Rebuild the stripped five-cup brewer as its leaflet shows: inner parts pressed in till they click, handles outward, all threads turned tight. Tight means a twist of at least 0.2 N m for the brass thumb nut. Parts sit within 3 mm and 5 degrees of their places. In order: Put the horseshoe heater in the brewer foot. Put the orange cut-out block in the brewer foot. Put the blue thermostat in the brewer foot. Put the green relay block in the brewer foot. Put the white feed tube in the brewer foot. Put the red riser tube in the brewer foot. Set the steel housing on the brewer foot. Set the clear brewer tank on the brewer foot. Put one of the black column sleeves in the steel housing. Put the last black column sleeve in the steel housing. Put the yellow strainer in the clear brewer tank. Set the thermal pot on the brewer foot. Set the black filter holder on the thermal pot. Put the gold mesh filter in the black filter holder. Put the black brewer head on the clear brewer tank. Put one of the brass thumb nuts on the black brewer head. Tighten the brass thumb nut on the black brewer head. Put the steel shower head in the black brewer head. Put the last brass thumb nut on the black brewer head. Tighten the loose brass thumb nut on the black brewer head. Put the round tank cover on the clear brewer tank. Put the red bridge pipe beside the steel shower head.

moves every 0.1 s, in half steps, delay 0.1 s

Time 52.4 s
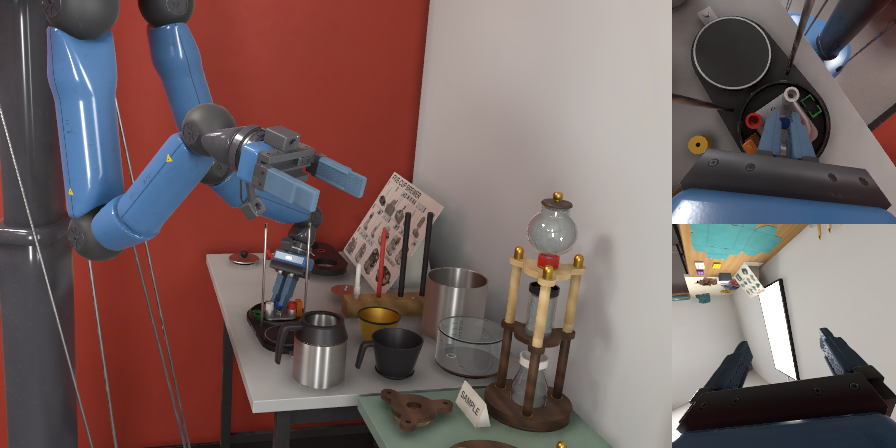C516 R506562493579521443558500581094e411601563 L479687706475587457413500550014e437597691

hold
hold
hold
hold
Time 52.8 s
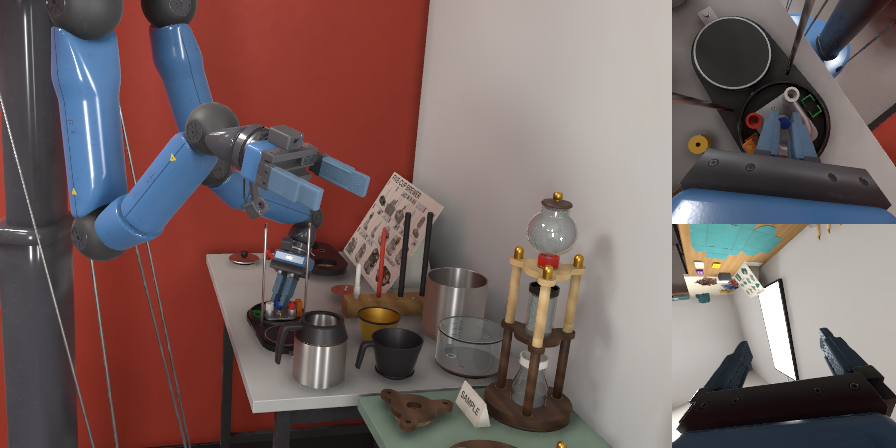C516 R507561494579521443559500581094e411601563 L479687706475587457413500550022e437597690

hold
hold
hold
L500492500
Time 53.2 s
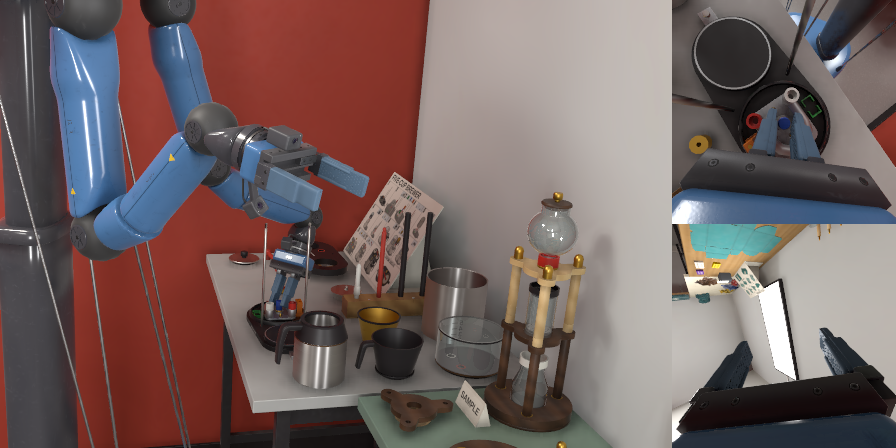C516 R507561494579521443558500581094e411601563 L479687706475587457413500550022e436597690

L500480500
L503466503
L509454505503504500500
L522448510504512498500
